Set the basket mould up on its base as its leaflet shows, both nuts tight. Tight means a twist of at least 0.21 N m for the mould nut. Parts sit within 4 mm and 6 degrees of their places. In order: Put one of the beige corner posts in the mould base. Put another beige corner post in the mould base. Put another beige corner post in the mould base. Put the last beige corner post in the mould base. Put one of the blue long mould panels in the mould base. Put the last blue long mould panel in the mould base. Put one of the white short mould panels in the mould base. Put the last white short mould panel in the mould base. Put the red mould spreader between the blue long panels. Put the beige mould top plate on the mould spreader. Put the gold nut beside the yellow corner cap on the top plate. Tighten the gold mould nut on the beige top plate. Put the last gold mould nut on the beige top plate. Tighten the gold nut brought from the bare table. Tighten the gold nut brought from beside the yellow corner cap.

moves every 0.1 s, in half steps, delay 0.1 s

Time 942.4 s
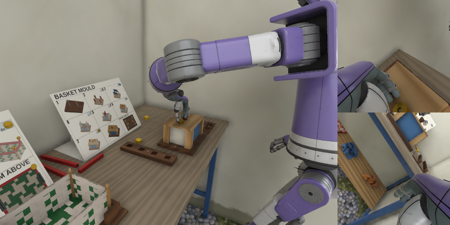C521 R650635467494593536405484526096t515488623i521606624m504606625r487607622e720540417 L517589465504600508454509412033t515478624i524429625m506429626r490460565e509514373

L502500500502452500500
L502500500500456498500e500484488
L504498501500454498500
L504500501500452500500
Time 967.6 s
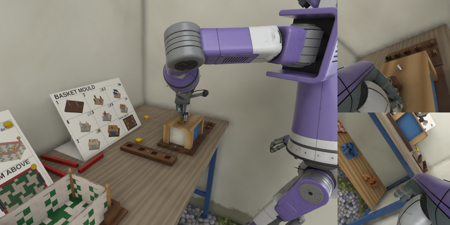C521 R651635467494593536405485526096t515488623i521606624m504606625r487607622e720540417 L521593467501600501503501400000t522453620i524444625m507440626r490457556e508508378

Lt492527504i501484502m500489500r500504508
Lt491530505i501484502m500489500r500502507
Lt489530505i500486501r500501506
Lt496511501m500498500r500499503
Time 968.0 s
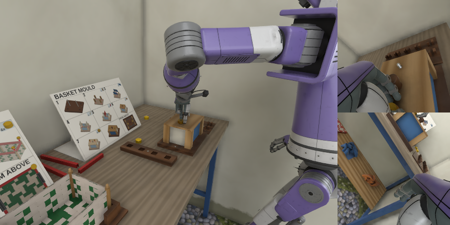C521 R650635467494593536405485525096t515488623i521606624m504606625r487607622e720540417 L520593466501600501504501400033t515478623i524432626m507429625r490461564e508508377

Lt500499500i500493499
Lt502494500
hold
Li501491500
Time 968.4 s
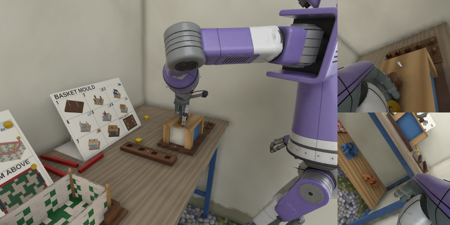C521 R650635467494593536405485526096t515488623i521606624m504606625r487607622e720540417 L520593465501600501504501400036t514482624i523432625m507429625r490460566e508508377

hold
Lt500499500i501490501
hold
L501500506498500502500t500499501e503518496
Li501490501e504532489
Li501489501e506538487
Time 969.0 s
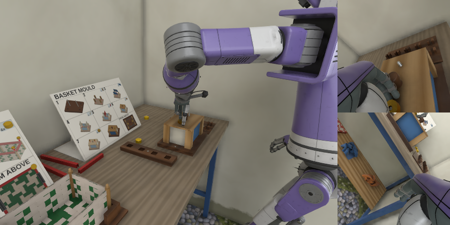C521 R650635467494593536405484526096t515488623i521606624m504606625r487607622e720540417 L520593465500600500504500400034t515479624i523431624m507429625r490460566e509511375

Le506540487
Li501489502e508540487
Le510538490
Li501489501e510538492
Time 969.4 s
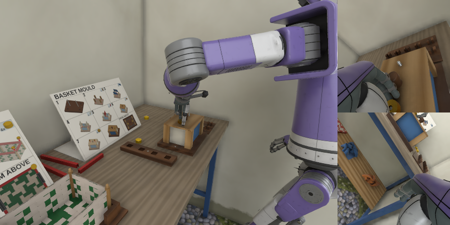C521 R650635467495593536405485526096t515488623i521606624m504606625r487607622e720540417 L520593465500600500504500400034t515478625i523430625m507429625r490460566e510517372

L502500509e511538494
Le511542494
Le513542494
L502500509e515544495
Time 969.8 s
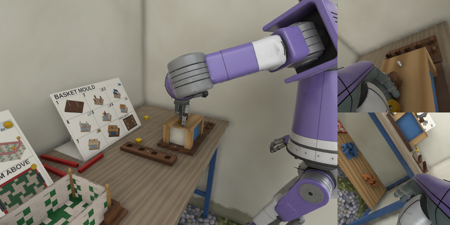C521 R650635467494593536405485526096t515488623i521606624m504606625r487607622e720540417 L520593465500600500504500400034t515478625i523429626m507428625r490460566e513527369

Le517546497
Le521550498
Le523554498
Li502490500e526556501
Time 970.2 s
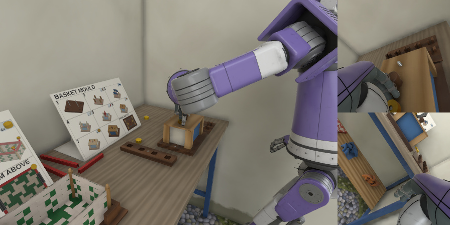C521 R650635467494593536405484526096t515488623i521606624m504606625r487607622e720540417 L520593465500600500504500400034t515478625i523429626m507429625r490460566e517536367

Le530560504
Le535564507
Le541568512
Li502488501e546572517
